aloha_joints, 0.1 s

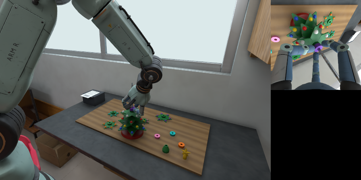R joints 24 17 115 45 53 -124, 431 -54 153, 19 48 -85, 32 79 52, 27, tips 0 -12 132, 22 13 146, -24 14 147. Torso joints 278. Base. Camera -35 -435 482, 73 58 -36, 62 -78 0
[0.422, 0.290, 1.999, 0.785, 0.926, -2.156, 0.19, 0.000, -0.012, 0.132, 0.022, 0.013, 0.146, -0.024, 0.014, 0.147, 0.278, 0.000, 0.000, 0.000]

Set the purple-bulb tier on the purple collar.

[0.422, 0.290, 1.999, 0.785, 0.926, -2.156, 0.21, 0.000, -0.012, 0.132, 0.025, 0.014, 0.147, -0.025, 0.015, 0.147, 0.278, 0.000, 0.000, 0.000]
